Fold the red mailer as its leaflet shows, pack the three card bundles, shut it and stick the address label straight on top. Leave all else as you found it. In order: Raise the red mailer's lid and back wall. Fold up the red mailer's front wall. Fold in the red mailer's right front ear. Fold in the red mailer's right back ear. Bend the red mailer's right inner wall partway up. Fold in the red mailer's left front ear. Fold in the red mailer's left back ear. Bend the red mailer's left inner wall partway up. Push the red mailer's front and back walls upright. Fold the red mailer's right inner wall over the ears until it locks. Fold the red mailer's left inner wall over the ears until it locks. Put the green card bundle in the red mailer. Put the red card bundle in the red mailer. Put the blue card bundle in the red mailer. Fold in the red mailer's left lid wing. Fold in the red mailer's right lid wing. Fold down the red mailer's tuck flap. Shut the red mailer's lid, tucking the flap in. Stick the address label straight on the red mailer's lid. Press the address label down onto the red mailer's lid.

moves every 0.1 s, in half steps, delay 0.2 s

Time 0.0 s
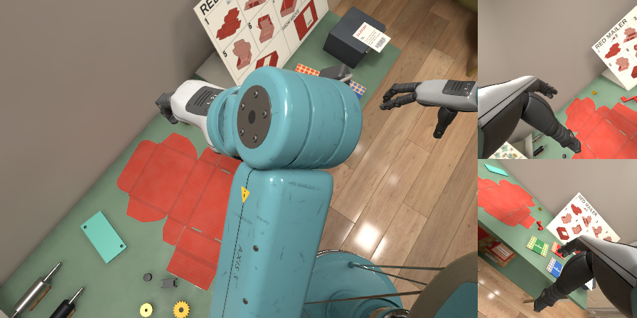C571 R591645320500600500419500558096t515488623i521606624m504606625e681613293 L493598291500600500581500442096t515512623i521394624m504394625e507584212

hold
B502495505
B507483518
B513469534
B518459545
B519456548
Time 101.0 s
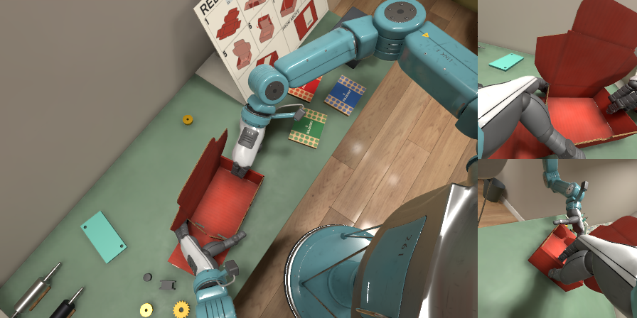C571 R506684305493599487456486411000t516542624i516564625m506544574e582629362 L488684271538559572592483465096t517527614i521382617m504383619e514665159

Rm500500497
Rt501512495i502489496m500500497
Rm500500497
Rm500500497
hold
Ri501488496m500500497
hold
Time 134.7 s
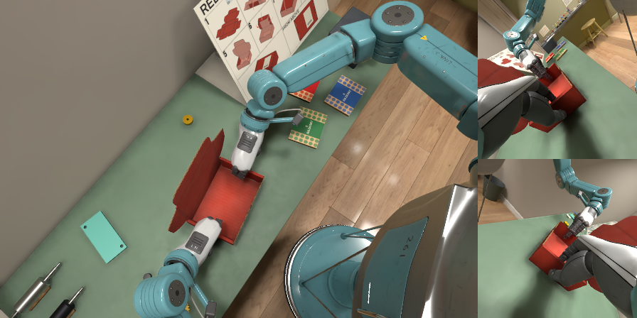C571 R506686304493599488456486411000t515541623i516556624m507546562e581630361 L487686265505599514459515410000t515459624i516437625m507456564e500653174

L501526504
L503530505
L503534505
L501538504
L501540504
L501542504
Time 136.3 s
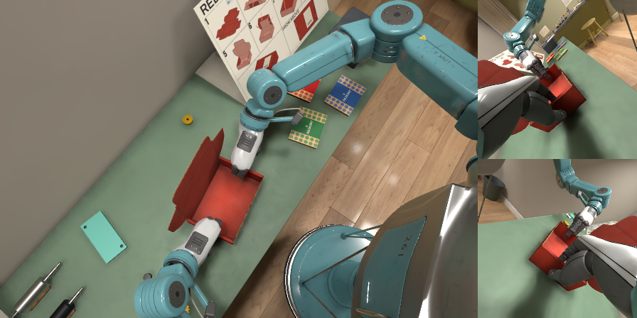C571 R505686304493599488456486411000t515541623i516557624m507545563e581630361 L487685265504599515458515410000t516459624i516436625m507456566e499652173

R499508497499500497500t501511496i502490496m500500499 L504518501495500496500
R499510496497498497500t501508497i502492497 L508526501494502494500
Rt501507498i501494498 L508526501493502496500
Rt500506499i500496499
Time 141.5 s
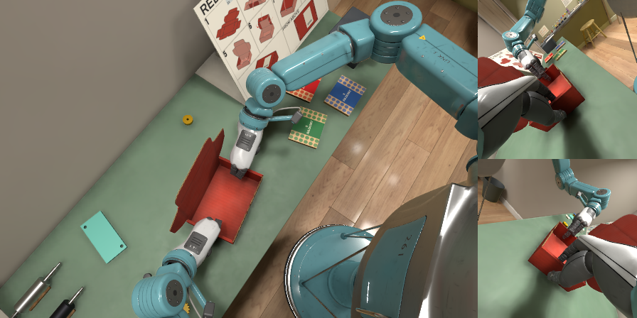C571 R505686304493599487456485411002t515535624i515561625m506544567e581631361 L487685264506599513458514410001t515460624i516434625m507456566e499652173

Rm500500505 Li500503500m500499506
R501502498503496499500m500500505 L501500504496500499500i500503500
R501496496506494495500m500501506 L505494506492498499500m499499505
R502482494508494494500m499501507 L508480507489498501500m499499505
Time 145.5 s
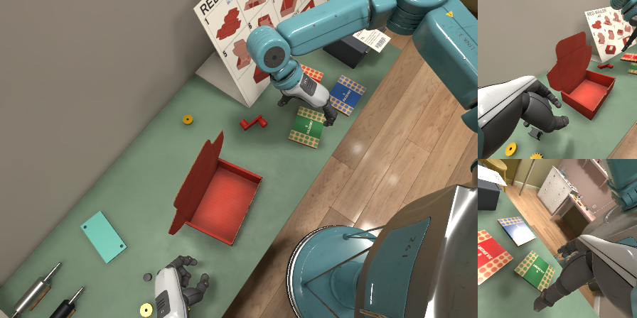C571 R542669336501600499593499464096t515488623i521606624m504606625e584611362 L482665245539587531565499424011t515471624i515434625m506456575e508643146

hold
hold
hold
hold
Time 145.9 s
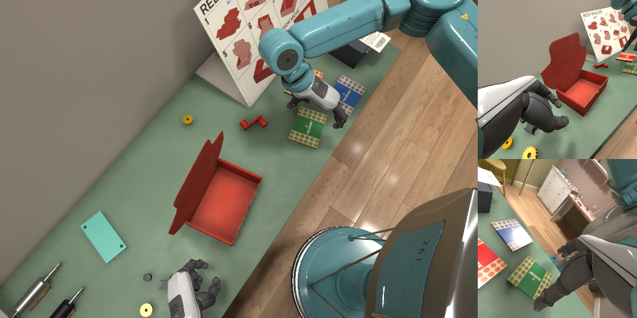C571 R547668335501600499593499464096t515488623i521606624m504606625e588611361 L488665244538587532565499424011t515471624i515434625m506456575e512643145

hold
R503522503t500503501i500496501m500496500e502500501
R506548506i500497501m500498500e502502501
R508570509502502501500t500512503i500492502m500495501e500516500
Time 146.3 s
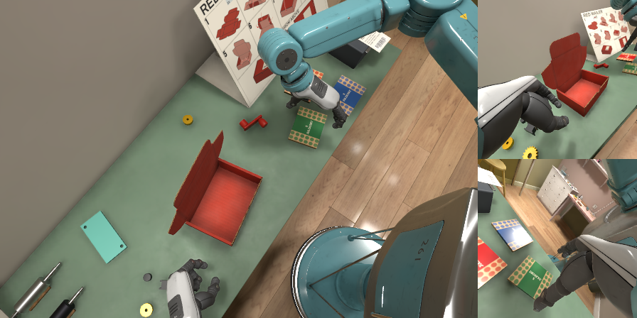C571 R547668335501600499593499464096t515488623i521606624m504606625e588611361 L488665244538587532565499424011t515471624i515434625m506456575e512643145

R506582508t500502500i500498500m500498500e500530500
R505574504t500507501i500494501m500496500e499532497
R502554501t499496499i500502500m500499500e497524497
R500528500
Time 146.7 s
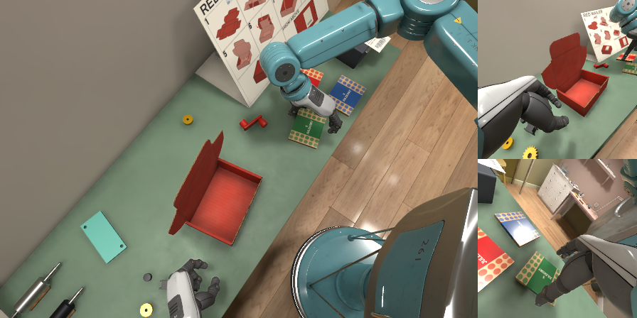C571 R549682337501600500593499463089t516496625i521599626m504602626e588615361 L488665244538587532565499424011t515471624i515434625m506456575e512643145

Rm500501500
Rt500499500
hold
Rt500502500m500497500
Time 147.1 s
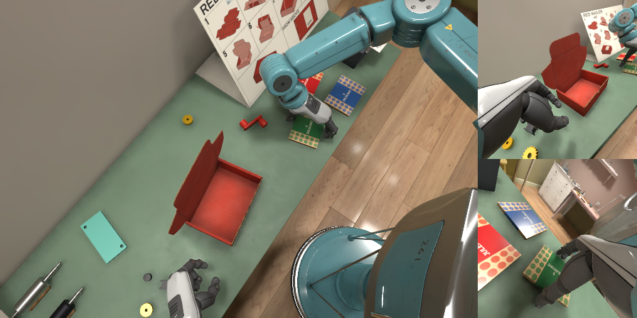C571 R549689337501600500593499463093t515493624i521601626m504601625e587618361 L488665244538587532565499424011t515471624i515434625m506456575e512643145

Rt500508500i500495500m500492500
Rt500511500i500491500m500488500
Rt500511500i500490499m500488500
Rt500509500i500491499m500495500
Rt500502500i500502500m500499500
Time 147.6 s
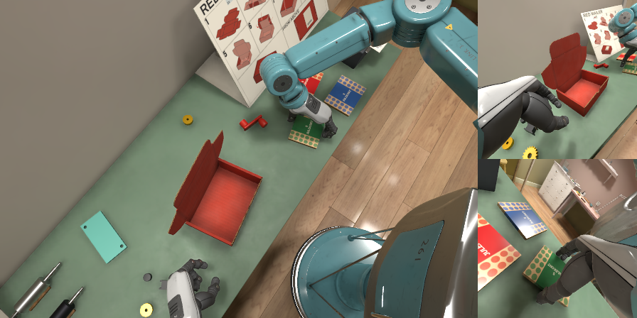C571 R549689337501600500593500463081t515499625i521596626m504594625e587618361 L488665244538587532565499424011t515471624i515434625m506456575e512643145

Rt500510501i500499501m500497500
Rt500517500i500494501m500495499
Rt500518500i500490501m500493500
Rt500518499i500489500m500491499
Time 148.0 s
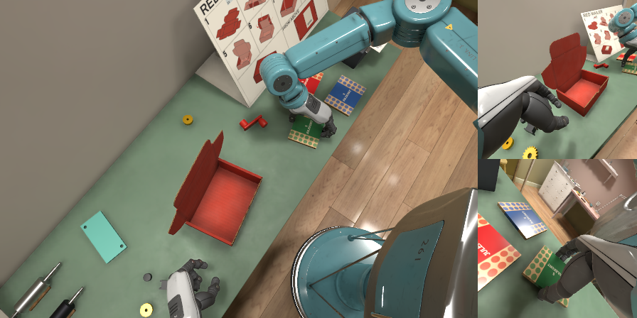C571 R549689337501600500593500463075t515502624i521593626m504592625e587618361 L488665244538587532565499424011t515471624i515434625m506456575e512643145

hold
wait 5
R500496500
R500478500
R500456500
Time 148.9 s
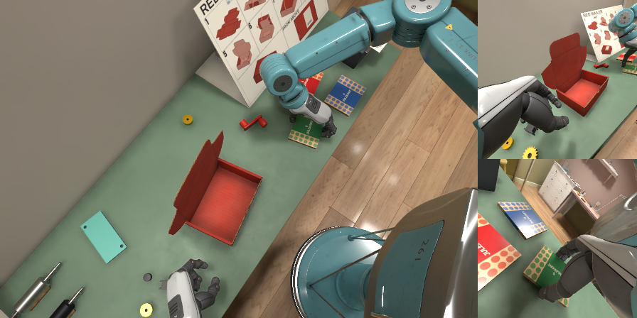C571 R549689337501600500593500463072t515504624i521591626m504591625e587618361 L488665244538587532565499424011t515471624i515434625m506456575e512643145

R499426497500504500500
R492406493500512500500e509460505
R478414478500536500500e502462501
R463438463500560500500e497474497
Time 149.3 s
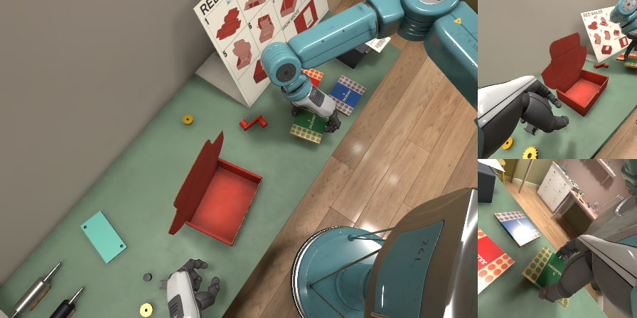C571 R549677336500600500592500461072t515504624i521591626m504591625e588614362 L488665244538587532565499424011t515471624i515434625m506456575e512643145

R456468455500572500500e495488496
R452490451500576500500e498500499
R451498451500580500500e503506503
R450500453499580502500e509502505
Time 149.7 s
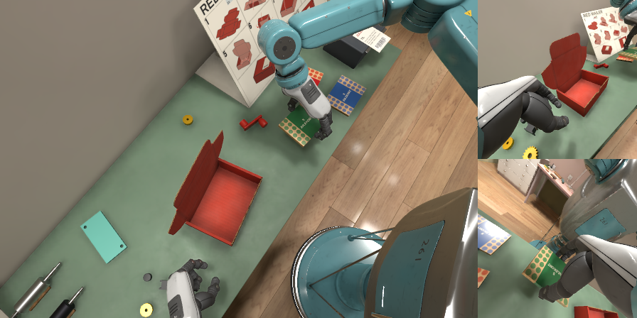C571 R542666330500600501572500431072t515504624i521591626m504591625e588609361 L488665244538587532565499424011t515471624i515434625m506456575e512643145

R452498453499578502500e513494504
R454500452499578502500e513492504
R452502451499580502500e515496507
R450502453499580502500e506488502
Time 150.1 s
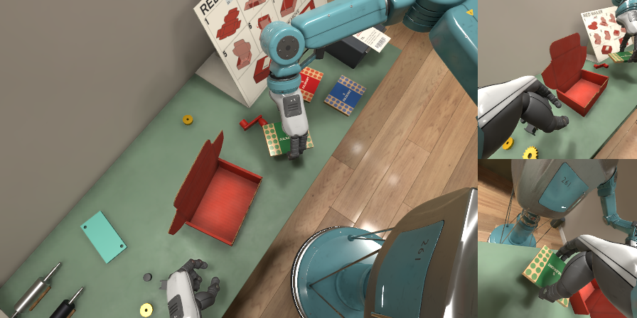C571 R532666320500600501523501403072t515504624i521591626m504591625e589608362 L488665244538587532565499424011t515471624i515434625m506456575e512643145

R447500450499580502500e499478497
R443500440499574502500e481468488
R431508426497552501500e441474467
R417512417499524502500e412486447
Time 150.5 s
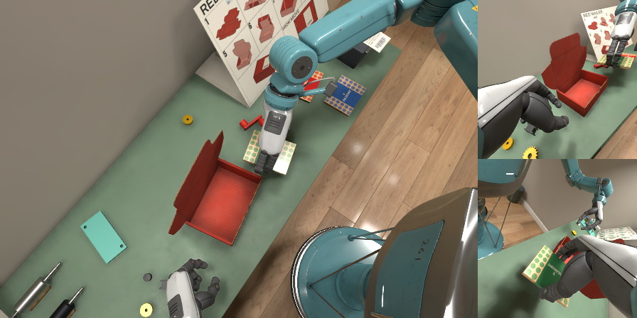C571 R520666308501600501458501409072t515504624i521591626m504591625e590605362 L488665244538587532565499424011t515471624i515434625m506456575e512643145

R418516415501496503500e401510435
R426518422499478502500e410530434
R443516440499474502500
R463510459499480502500
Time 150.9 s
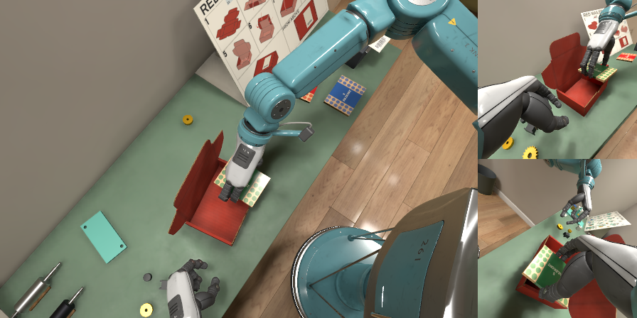C571 R503668291501600500448501415072t515504624i521591626m504591625e574603352 L488665244538587532565499424011t515471624i515434625m506456575e512643145

R481504479
R494502494499496502500
hold
R500500500
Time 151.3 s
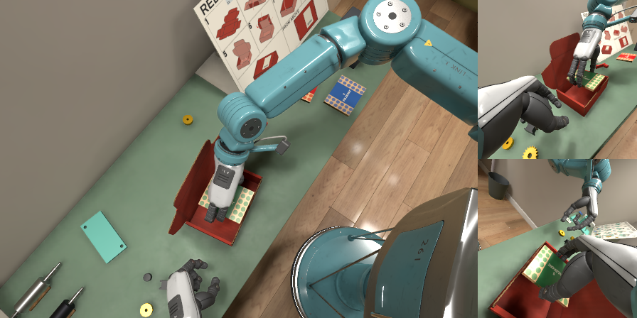C571 R497670283501600500458500409072t515504624i521591626m504591625e563608343 L488665244538587532565499424011t515471624i515434625m506456575e512643145

R500502500
R495516503
R490532505
R488546505
R490552505
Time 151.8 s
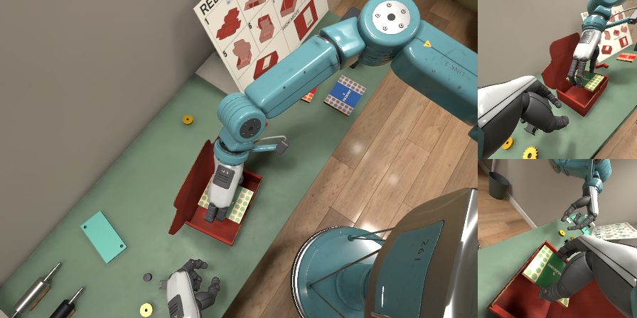C571 R496671284500600500458500409072t515504624i521591626m504591625e563609343 L488665244538587532565499424011t515471624i515434625m506456575e512643145

R492550504e493524489
R495544503
R497538501
R498534499
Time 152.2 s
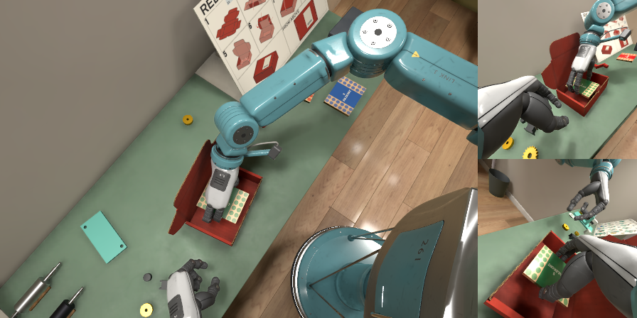C571 R494681285500600499458500409072t515504624i521591626m504591625e562616341 L488665244538587532565499424011t515471624i515434625m506456575e512643145

R498518499
R500506500502500501500
hold
hold
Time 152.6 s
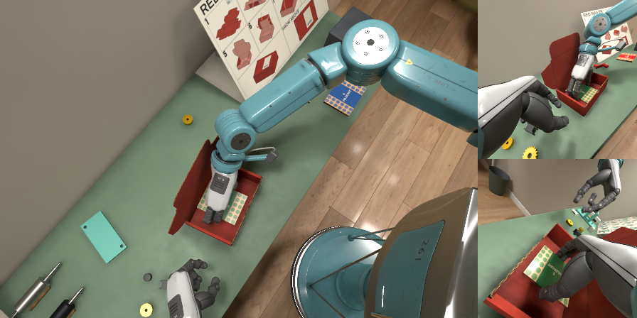C571 R493688285500600499458500409072t515504624i521591626m504591625e561620340 L488665244538587532565499424011t515471624i515434625m506456575e512643145

Rt500514500i500493501m501494500
Rt500505500i500498500m500498500
Rt500499500i500501500m500501500
Rt500499500i500501500m500501500
Rt500498500i500502500m500502500
Rt500498500i500502500m500502500
Rt500494500i500505500m500505500
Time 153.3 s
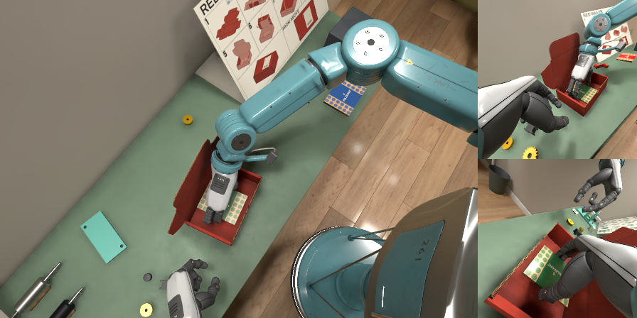C571 R493689285500600500458500409076t515502624i521593626m504593625e561619340 L488665244538587532565499424011t515471624i515434625m506456575e512643145

Rt500492500i500507500m500507500
Ri500505500
hold
R500496500
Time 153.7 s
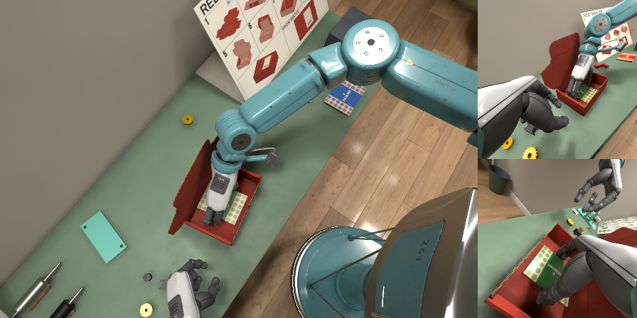C571 R493688285500600500458500409089t515495624i521600626m504599625e561619340 L488665244538587532565499424011t515471624i515434625m506456575e512643145

R503480499
R507458498
R513428498500502500500
R523410505500504500500e524438529
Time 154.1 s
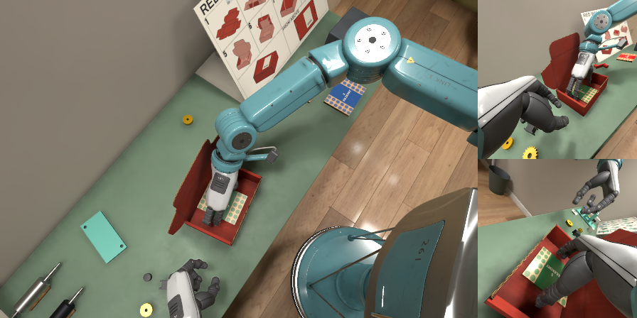C571 R494686285500600500458500409093t515493624i521600626m504601625e561619340 L488665244538587532565499424011t515471624i515434625m506456575e512643145

R548420534500518500500e553428552
R573446567501534498500e585432571
R584468592499544497500e610444577
R586484601498550499500e619454567
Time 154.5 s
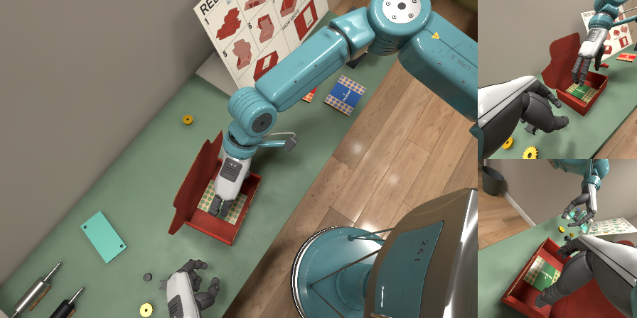C571 R501669289500600501450500413093t515493624i521600626m504601625e567606347 L488665244539587532565499424011t515471624i515434625m506456575e512643145

R579496607500556500500e621470555
R571500613501560498500
R564502617499564497500e625516537
R561504618499566497500e624540531
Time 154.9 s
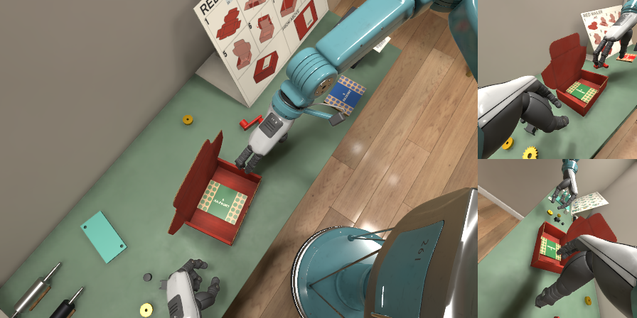C571 R519666311499600500421500439093t515493624i521600626m504601625e592597361 L488665244538587532565499424011t515471624i515434625m506456575e512643145

R561504620501568498500e620546519
R560502622503568499500
R560502622503568499500
R559504619500566500500
